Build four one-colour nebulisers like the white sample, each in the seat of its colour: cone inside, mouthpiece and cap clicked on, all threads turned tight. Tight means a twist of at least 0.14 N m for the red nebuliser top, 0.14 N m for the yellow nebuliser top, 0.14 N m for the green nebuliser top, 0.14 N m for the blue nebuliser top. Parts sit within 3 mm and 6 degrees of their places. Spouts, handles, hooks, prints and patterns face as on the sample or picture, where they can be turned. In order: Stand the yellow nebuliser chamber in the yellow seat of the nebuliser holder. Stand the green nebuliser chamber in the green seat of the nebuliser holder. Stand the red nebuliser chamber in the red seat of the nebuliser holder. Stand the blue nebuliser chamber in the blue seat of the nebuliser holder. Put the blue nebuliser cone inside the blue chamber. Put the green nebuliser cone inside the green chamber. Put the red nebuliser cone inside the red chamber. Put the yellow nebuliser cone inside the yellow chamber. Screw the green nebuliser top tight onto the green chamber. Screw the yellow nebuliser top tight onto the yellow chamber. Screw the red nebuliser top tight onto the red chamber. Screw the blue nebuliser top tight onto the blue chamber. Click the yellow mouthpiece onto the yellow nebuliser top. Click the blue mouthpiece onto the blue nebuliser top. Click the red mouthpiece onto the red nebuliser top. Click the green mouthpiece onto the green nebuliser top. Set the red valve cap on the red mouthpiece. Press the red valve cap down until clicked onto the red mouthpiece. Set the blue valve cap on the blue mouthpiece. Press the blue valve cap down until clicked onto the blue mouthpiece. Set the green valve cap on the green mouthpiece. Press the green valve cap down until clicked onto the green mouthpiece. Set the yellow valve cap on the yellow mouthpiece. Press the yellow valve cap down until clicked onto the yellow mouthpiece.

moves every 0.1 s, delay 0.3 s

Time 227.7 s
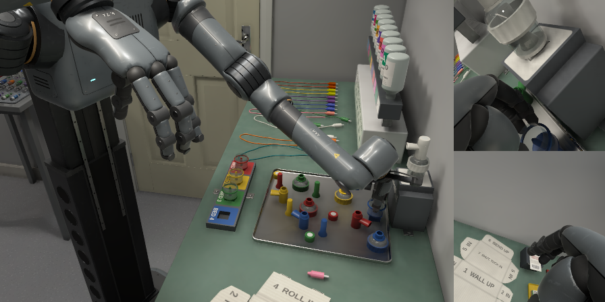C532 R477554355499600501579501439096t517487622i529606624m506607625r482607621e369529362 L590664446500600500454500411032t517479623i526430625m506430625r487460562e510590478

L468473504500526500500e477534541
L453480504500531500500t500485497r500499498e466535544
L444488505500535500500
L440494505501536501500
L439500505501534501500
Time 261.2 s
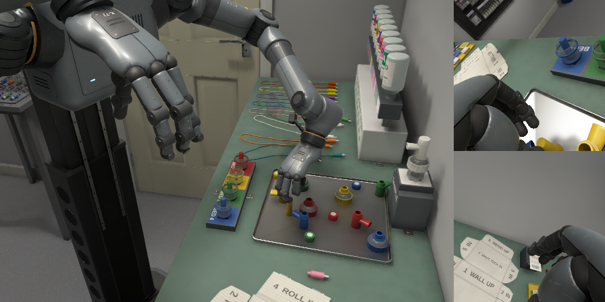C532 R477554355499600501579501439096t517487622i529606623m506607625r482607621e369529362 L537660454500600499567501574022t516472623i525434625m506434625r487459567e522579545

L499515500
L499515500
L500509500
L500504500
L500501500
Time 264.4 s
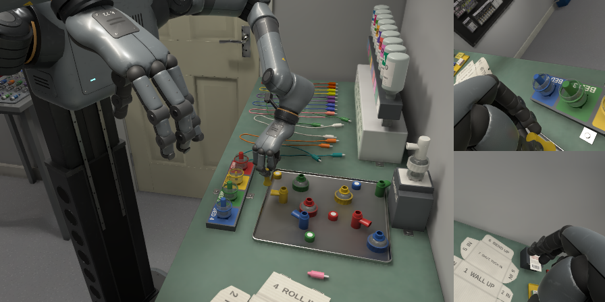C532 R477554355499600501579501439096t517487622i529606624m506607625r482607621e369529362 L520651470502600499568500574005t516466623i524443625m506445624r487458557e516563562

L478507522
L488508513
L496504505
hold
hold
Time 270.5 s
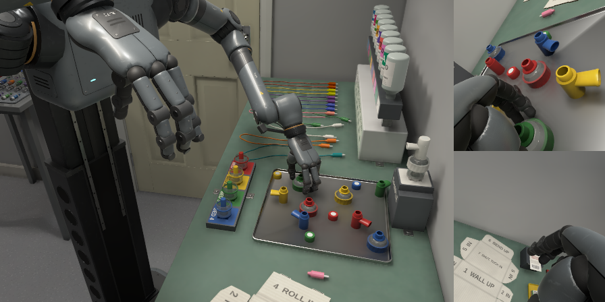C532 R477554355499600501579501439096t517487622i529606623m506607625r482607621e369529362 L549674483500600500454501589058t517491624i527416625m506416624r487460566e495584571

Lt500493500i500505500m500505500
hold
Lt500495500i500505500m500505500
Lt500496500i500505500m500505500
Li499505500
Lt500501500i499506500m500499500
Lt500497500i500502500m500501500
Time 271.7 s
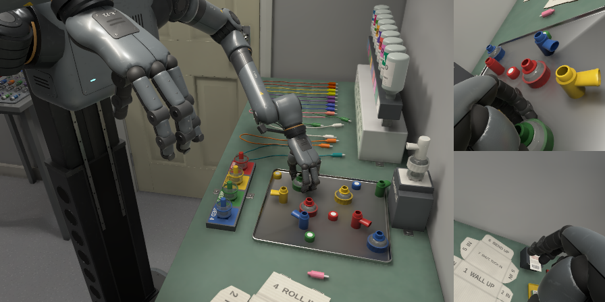C532 R477554355499600501579501439096t517487622i529606623m506607625r482607621e369529362 L549674483501600500454501589041t517482623i526425625m506424624r487460565e495584571

L500483499500499500500
L497473496500497500500r500500497
L489468484500491500500
L480468471500485500500
L471475464500477500500r500499498
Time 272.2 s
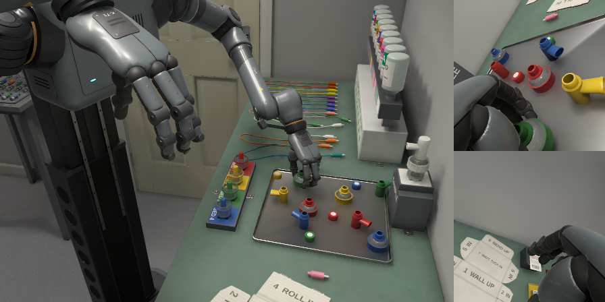C532 R477554355499600501579501439096t517487622i529606624m506607625r482607621e369529362 L548667482501600499452501588040t516481623i526425624m506424624r487460561e495581573

L465482464501470500500e463556473
L458488469500467500500e459552466
L453492476500467500500r500499499e455544464
L448496488500467500500e451533469
L445499499500469500500e450521477
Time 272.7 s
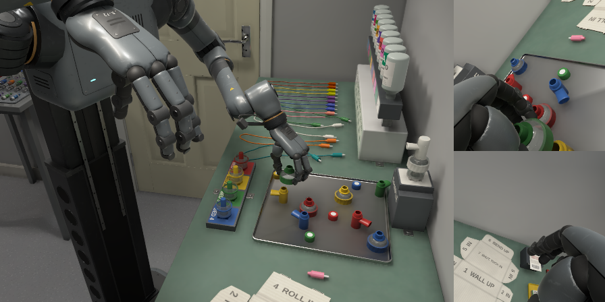C532 R477554355499600501579501439096t517487622i529606623m506607625r482607621e369530362 L535655466500600500422500562040t516481623i526425624m506424624r487459558e482599567

L446502510500474500500e452508491
L450504517501480500500e458498503
L460506518501489500500e470492510
L473508514e482491513
L486506508500500501500e492494509
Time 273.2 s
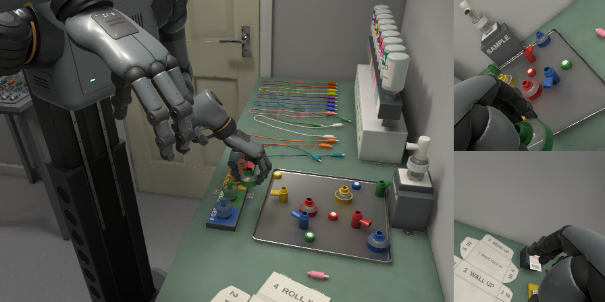C532 R476554355499600501579501439096t517487622i529606623m506607625r482607621e369529362 L505654465501600499400501507040t516481623i526425624m506424624r487458557e453613554

L496502502500500501500
hold
hold
L499504500502500500500
L499508500504500499500
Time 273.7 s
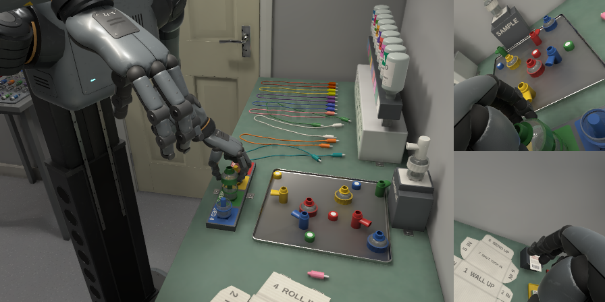C532 R477554355499600501579501439096t517487622i529606624m506607625r482607621e369529362 L497656469500600500400500503040t516481623i526425624m506424624r487458557e448610557

L500509499
L501507500501500500500
L500504500
L500501500
hold
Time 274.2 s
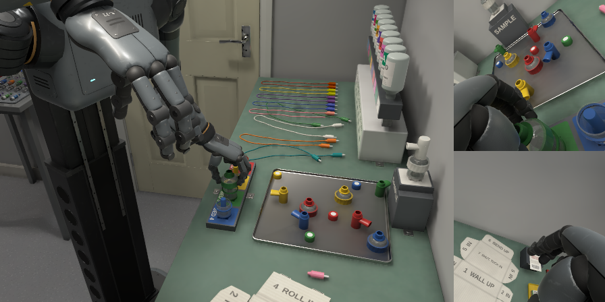C532 R477554355499600501579501439096t517487622i529606623m506607625r482607621e369529362 L497660469501600504400501503040t516481623i526425624m506424624r487458557e448611555

hold
L500500500
L500503500
L500505500
L500505500
L500504500
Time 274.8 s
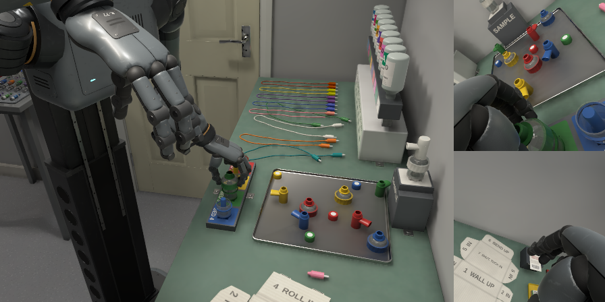C532 R477554355499600501579501439096t517487622i529606624m506607625r482607621e369529362 L497661469501600504400501503040t516481623i526425624m506424624r487458557e448611555

L500500500
hold
hold
hold
Lt504476494i499512498r500499499
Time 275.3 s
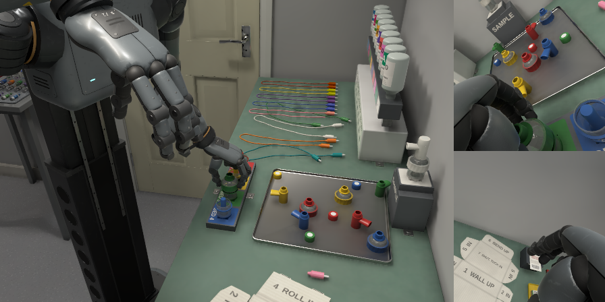C532 R477554355499600501579501439096t517487622i529606624m506607625r482607621e369529362 L497662469501600503400501503039t516481623i526426624m506424624r487458557e448612555

hold
hold
L500501500500515500500
L500501501500536500500
L500502502500548500500e551466543
L500502501500551501500
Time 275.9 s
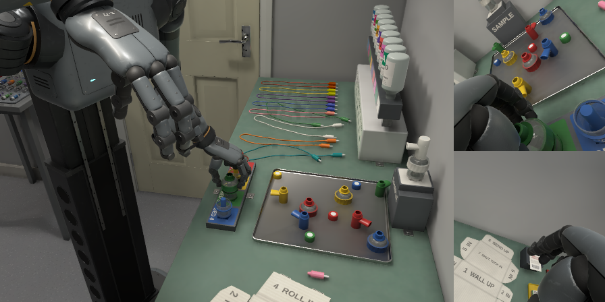C532 R477554355499600501579501439096t517487622i529606623m506607625r482607621e369529362 L497662469501600503400501503039t517481623i526425625m506424624r486457556e448611555

L500501501500552501500
L500501500499552501500t501477495i499513498e571449516
L499502500499551501500
L499502500500550501500
L501502501500545501500
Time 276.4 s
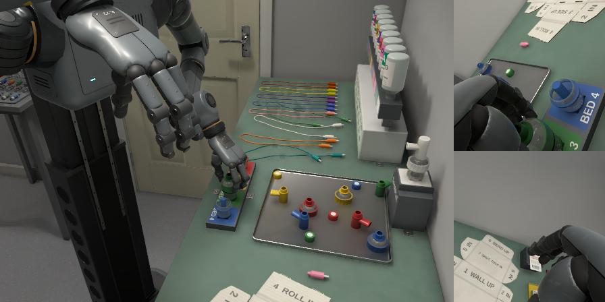C532 R477554355500600500579501439096t517487622i529606624m506607625r482607621e369529362 L497662469504600502444501583039t518481623i526425625m506425624r486457556e481588576

L502502502500539501500e544466478
L501502501500535501500e534474478
L501501500500533500500e533476473
L501502501500533500500
L501502501501533501500e528482469
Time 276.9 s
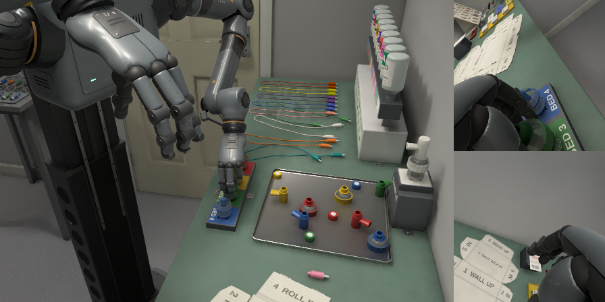C532 R477554355499600500579501439096t517487622i529606623m506607625r482607621e369529362 L497662469504600499518501598039t517482624i526426625m506425624r486457556e507569570

L502502501501535500500
L501502500501541500500
L501502500501546501500
L501502500501550501500
L501502500501551501500
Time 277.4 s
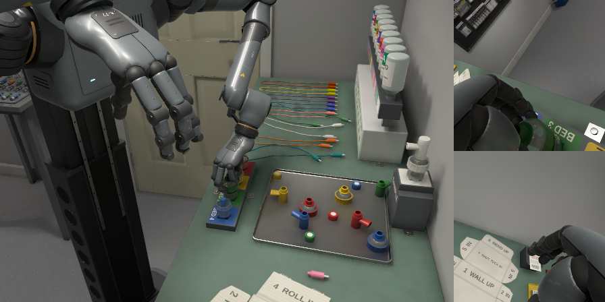C532 R476554355500600501579501439096t517487622i529606624m506607625r482607621e369529362 L497662469503600496578500563039t517481624i526426625m506425624r486457556e525559552

L501502499501552500500e511515457
L501501499501546500500
L500501499501526500500
L500501500500508500500
L500501500500502500500
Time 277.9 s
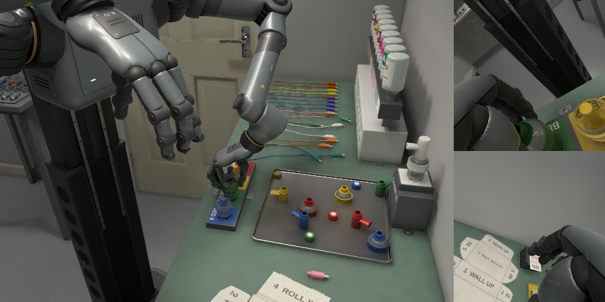C532 R477554355499600501579501439096t517487622i529606624m506607625r482607621e369529362 L497662469499600496597500475039t517482624i526426625m506425624r486457556e531566532

hold
hold
L500501500500497500500t501484497i500508499m500508498
L500501500500494500500t500496500i500502500m500502500
L499499500500489500500t500501500i500499500m500499500
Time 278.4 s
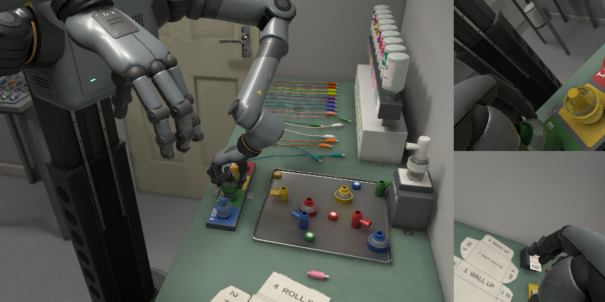C532 R477554355499600501579501439096t517487622i529606623m506607625r482607621e369529362 L497662469499600496592500461039t517482624i526426625m506425624r486457556e532567530

L499497500501482500500t500501500i500499500m500499500
L500497500501470500500t500501500i500498500m500498500e496491522
L500498500501458499500t501502500i500498500m500498500
L499498500500452499500t501505500i501494500m500495500r500501502
L499498500499451500500t501504500r500501505
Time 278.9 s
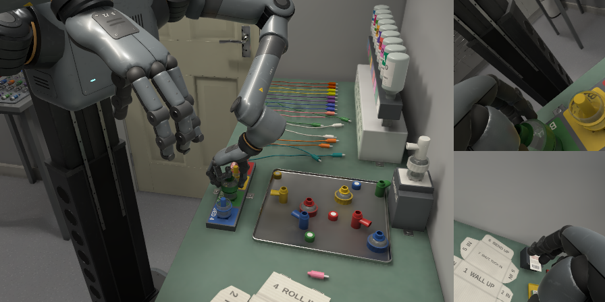C532 R477554355499600501579501439096t517487622i529606624m506607625r482607621e369529362 L497661469499600497597500478043t516484624i526424625m506423625r486457556e531566534

L500498500499454500500t500502500i500497500m500498500r500501505
L500498500500458500500r500501505
L499498500500461500500r500501505e480502531
L498498499499464500500r500501505
L497498500499465500500
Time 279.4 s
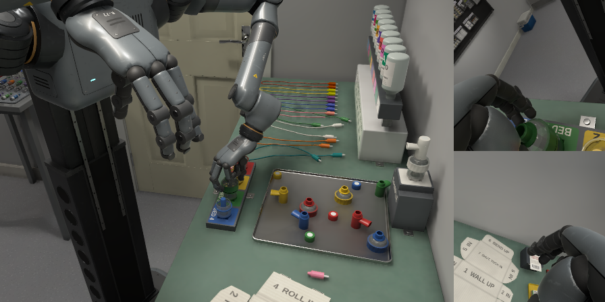C532 R477554355499600501579501439096t517487622i529606624m506607625r482607621e369529362 L497660469502600499576499565053t517488624i527418625m506418625r487458561e523558555

L498499500499466500500
L498499500499466500500
L499499499499464499500e450538529
L500500498500460499500
L501500499500454499500
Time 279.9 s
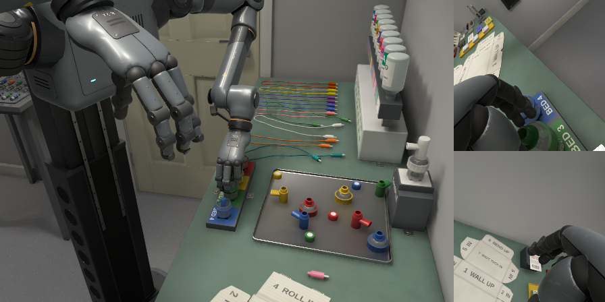C532 R477554355499600501579501439096t517487622i529606624m506607625r482607621e369530362 L497660468501600500525500597052t517488624i527419625m506419625r487459566e511565568

L502500500500451499500
L502500501500450499500
L501500501500449499500e423545478
L501500500501450499500
L501500500501451499500
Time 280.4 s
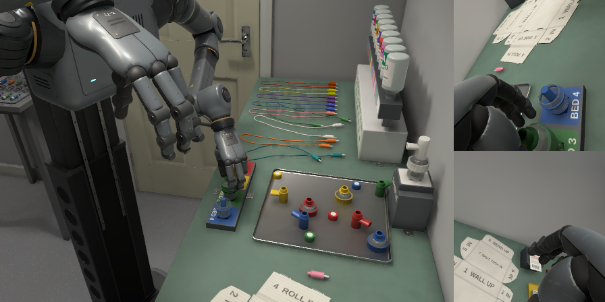C532 R477554355499600501579501439096t517487622i529606623m506607625r482607621e369530362 L497659468500600500441500581052t517488624i527419625m506419625r487459566e468595575

L500501500501452500500e449528452
L500505500501461500500
L500508500501474499500
L500507500500487499500
L500503500500496500500
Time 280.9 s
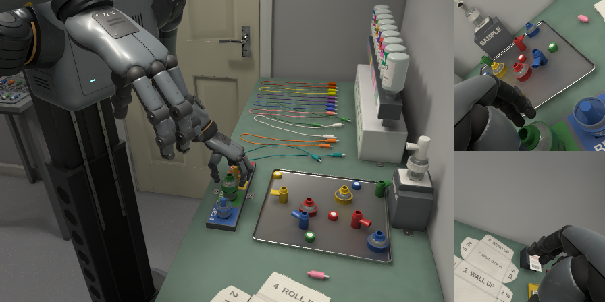C532 R477554355499600501579501439096t517487622i529606623m506607625r482607621e369530362 L497660469500600500401500511052t517488624i527419625m506419625r487459566e443609557

hold
hold
Lt500498500i500502500m500503500
Lt500495500i500505500m500505500
Lm500505500
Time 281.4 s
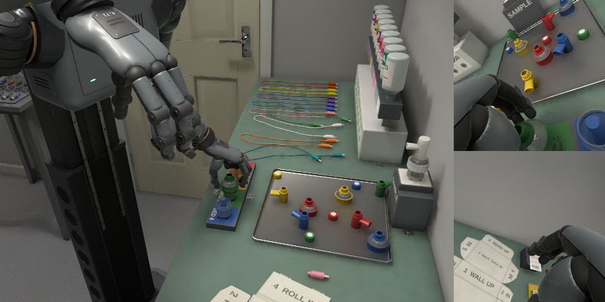C532 R477554355499600501579501439096t517487622i529606623m506607625r482607621e369529362 L497662469500600500401500486052t517488624i527419625m506419625r487459566e437612549

Lt500495500i500505500m500505500
Lt500496500i499506500m500505500
Lt500501500i499506500m500500499
Lt500497499i500503499m500502499
Lt501487498i500505499m500506498r500500498
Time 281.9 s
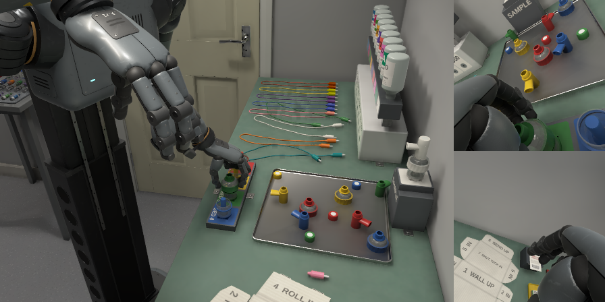C532 R477554355499600501579501439096t517487622i529606623m506607625r482607621e369529362 L497662469500600500401500486043t517484624i526424625m506424625r487459566e437612549

Lt502476496i499509498m500510498r500500497
Lt502475495i499511498m500511497
L500500501500502500500t502475494i499513497m500513496r500500497
L500500501500520500500r500500497
L500501501500541500500e538481546
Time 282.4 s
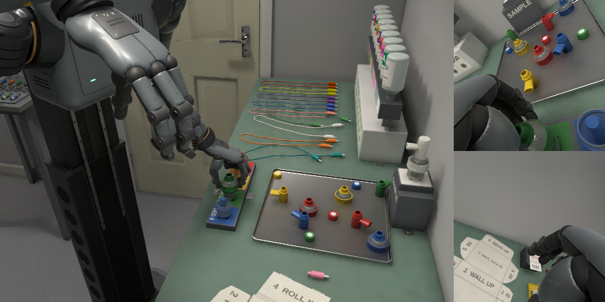C532 R477554355499600501579501439096t517487622i529606624m506607625r482607621e369529362 L497662469500600500401500486040t517482624i526426625m506425624r487459564e437612549

L500501501500552500500r500500497
L501500501500555500500
L501500501500555501500e573458537
L500501500500554501500m500513497r500499498
L499501499499554501500e587447509
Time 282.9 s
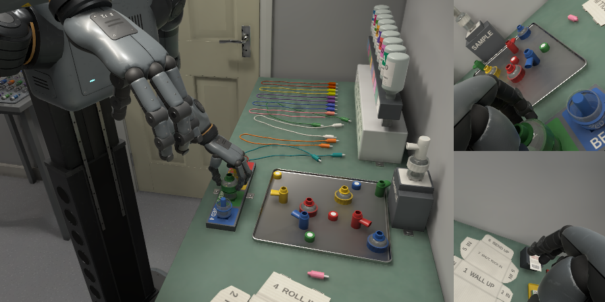C532 R476554355500600501579501439096t517487622i529606623m506607625r482607621e369529362 L497662469501600501411501546039t517482623i526426625m506425624r487459560e457602569

L499501500499554501500
L501500502500548501500r500499498e570451483
L502500502500541501500e549464479
L501501500500538501500e541472476
L500501500500536501500
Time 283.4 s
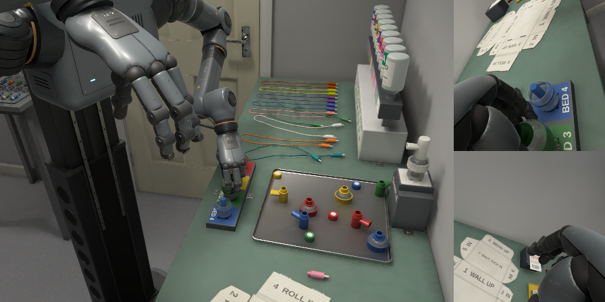C532 R477554355500600501579501439096t517487622i529606624m506607625r482607621e369530362 L497662468502600500483500599039t517482623i526427625m506426624r487458558e493580575

L501501501500536501500
L502501500501537500500e529486468
L502501500501543500500
L500501500501549501500
L500501500501552501500
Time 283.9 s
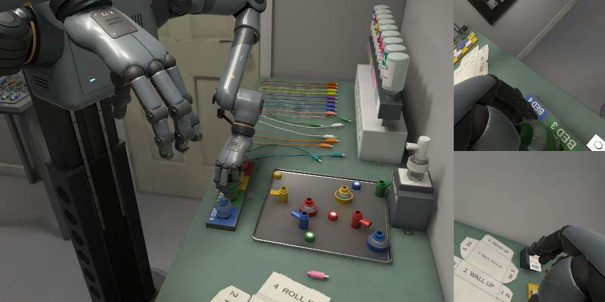C532 R476554355500600500579501439096t517487622i529606624m506607625r482607621e369529362 L497662469502600499558500581039t517482623i526427625m506426625r486457556e519563559

L501501500501554501500
L501500499501555501500
L501500499501552501500
L500500499501534500500
L500500499500513500500
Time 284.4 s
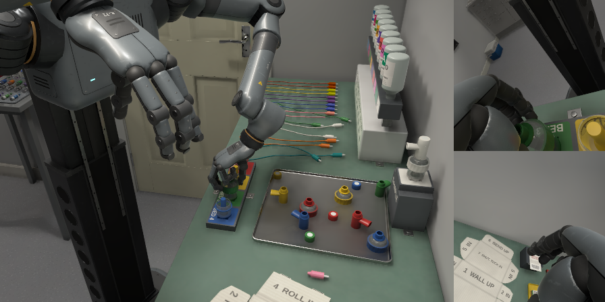C532 R477554355499600500579501439096t517487622i529606624m506607625r482607621e369529362 L497662469501600499600499501039t517482623i526427625m506426625r486457556e528570539

L500500500500503500500
hold
Lt501480496i499510498m500510497
L500500500500498500500t500492499i500504499m500504499
L499500500500495500500t500501500i500499500m500499500
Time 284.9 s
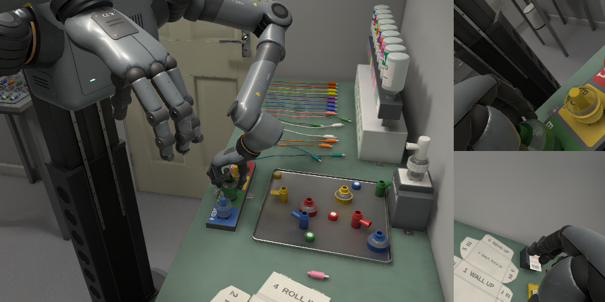C532 R476554355499600501579501439096t517487622i529606624m506607625r482607621e369529362 L497662468500600499592500461039t517482623i526427625m506426625r486457556e530572532

L499498500500489500500t500501500i500499500m500499500
L500497501500483500500t500501500i500498500m500498500
L500497501500471500500t501502500i500498500m500498500
L500498500500458500500t501504500i500495500m500495500r500500501e493486532
L500498500500452500500t500504500i500495500r500501505
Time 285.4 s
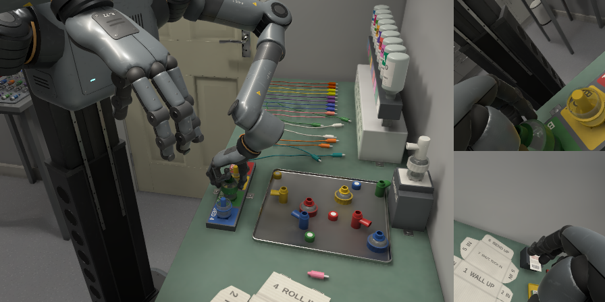C532 R477555355499600501579501439096t517487622i529606623m506607625r482607621e369529362 L497662468500600499595500469043t517484624i526425625m506424625r486457556e529571534

L500498501500451500500t499502500r500501506
L499499501500453500500r500501505
L500499500499455499500t500499500r500501505
L500499500499458499500t500499500r500501505
L498498500499461500500
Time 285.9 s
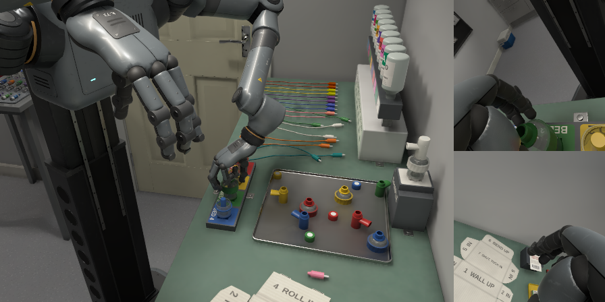C532 R477554355499600501579501439096t517487622i529606624m506607625r482607621e369529362 L497661469500600500586500551052t517488624i527419625m506419625r487458561e522563554

L498498499499463500500
L497498499499464500500
L498499499499463500500
L499500499499460499500e438545529
L500500500500455498500
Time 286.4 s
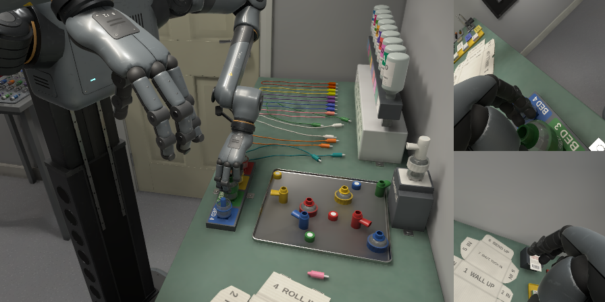C532 R477554355499600501579501439096t517487622i529606623m506607625r482607621e369529362 L497660468500600500528500596052t517487624i527419625m506419625r487460566e508568569

L502500501500451498500
L502500501500450499500
L501500501501450499500e416544480
L501500500501450499500
L501500499501450499500e434532458
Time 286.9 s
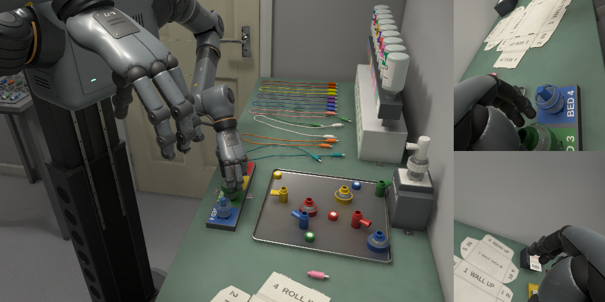C532 R477554355499600501579501439096t517487622i529606623m506607625r482607621e369529362 L497660469500600499449501586052t517487624i527419625m506419625r487460567e468594576

L500500500501450499500
L500503500501456499500
L500507500501468499500
L500508500501481500500
L500505500
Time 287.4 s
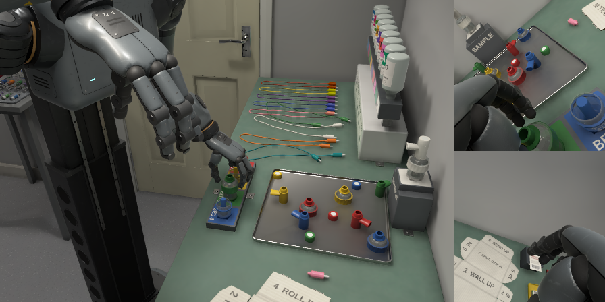C532 R477554355499600501579501439096t517487622i529606623m506607625r482607621e369529362 L497660469500600500401500510052t517487624i527419625m506419625r487460567e435609553

hold
L500500500500500500500
hold
Lt500495500i500505500m500505500
hold
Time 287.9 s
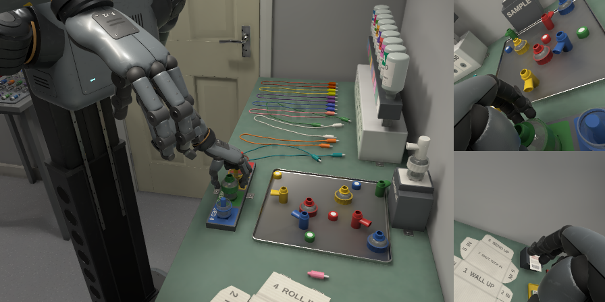C532 R477554355499600501579501439096t517487622i529606623m506607625r482607621e369529362 L497663469500600501401500486052t517487624i527419625m506419625r487460567e432611546

Lt500495500i500505500m500505500
Lt500496500i500505500m500505500
Lt500501500i500500501m500502500
Lt500492499i500503500m500504499r500500499
Lt501483497i499507499m500507498r500500497
